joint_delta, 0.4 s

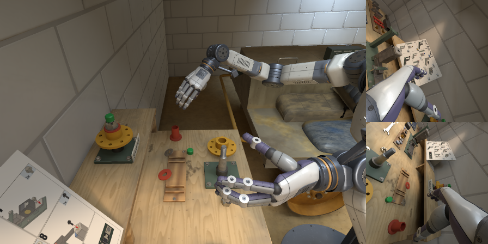R joints 53 49 -30 90 80 -68 -52, 656 -295 216, 46 -4 -89, 38 91 15, 96, tips 15 -12 123, 21 106 124, 4 106 125, -13 107 122, -28 104 102. L joints 24 24 -15 137 -12 -71 134, 567 207 370, 86 -49 15, -51 -84 15, 96, tips 15 12 123, 21 -106 124, 4 -106 125, -13 -107 122, -28 -104 102. Torso joints 664. Base. Camera 647 511 658, 4 -83 -56, -100 -2 -4

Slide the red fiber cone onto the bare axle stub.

R548526442436577488315500 B500500500
